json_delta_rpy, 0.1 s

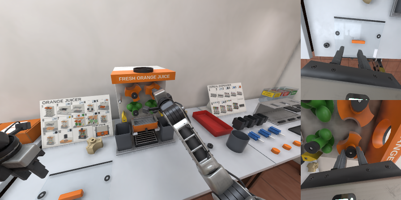R 628 -81 345, 98 18 0, -6 36 93, 32. L 353 341 193, 15 0 -99, 0 -100 0, 42. Base. Camera 132 -8 541, 90 -8 -42, -9 -100 0

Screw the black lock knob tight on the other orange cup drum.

{"right": {"grip": 0.00}}
